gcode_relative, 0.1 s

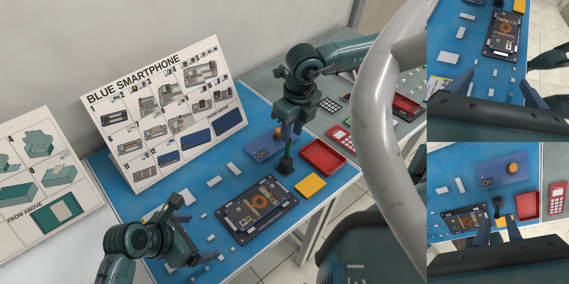R 364 -313 954, 0 0 -100, -25 -97 0, 32. L 401 8 866, -16 -62 -76, -97 25 0, 100. Base. Camera 151 191 1525, 46 -48 -75, -77 -64 -7

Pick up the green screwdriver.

T1 G91 G1 X-0.1 Y0.1 Z-4.5
